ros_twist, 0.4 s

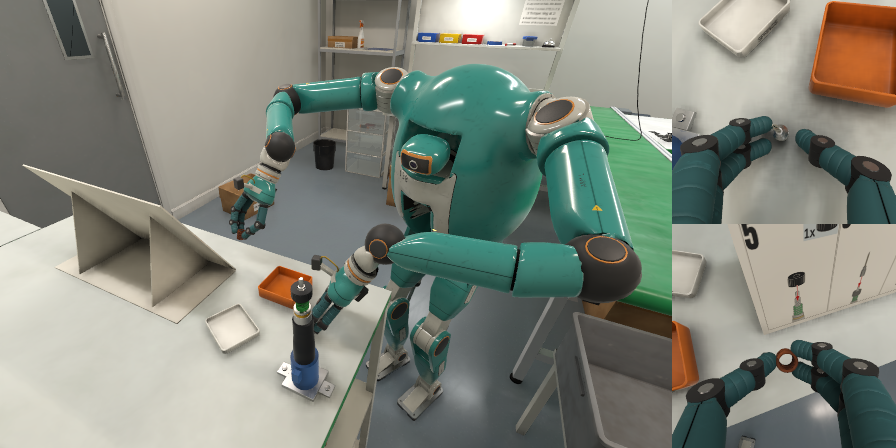R 558 -196 89, 55 5 -84, 22 -97 9, 12, tips 0 -15 145, 12 14 147, -12 14 147. L 525 97 25, 42 -35 -84, -75 -65 -10, 21, tips 0 19 144, 12 -19 146, -12 -19 146. Base. Camera 772 503 551, -50 -68 -53, -82 58 2

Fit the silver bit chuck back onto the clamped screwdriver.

right_twist: {linear: {x: 0.000, y: 0.000, z: 0.000}, angular: {x: 0.00, y: 0.00, z: 0.00}}
right_gripper: {position: 0.000}
right_thumb: {thumb_x: 0.000, thumb_y: 0.000, thumb_z: 0.000}
right_index: {index_x: 0.000, index_y: 0.000, index_z: 0.000}
right_middle: {middle_x: 0.000, middle_y: 0.000, middle_z: 0.000}
left_twist: {linear: {x: 0.003, y: -0.002, z: -0.007}, angular: {x: 0.00, y: 0.00, z: 0.00}}
left_gripper: {position: 0.024}
left_thumb: {thumb_x: 0.000, thumb_y: 0.000, thumb_z: 0.002}
left_index: {index_x: 0.000, index_y: 0.003, index_z: 0.002}
left_middle: {middle_x: 0.000, middle_y: 0.002, middle_z: 0.002}
cmd_vel: {linear: {x: 0.000, y: 0.000}, angular: {z: 0.000}}
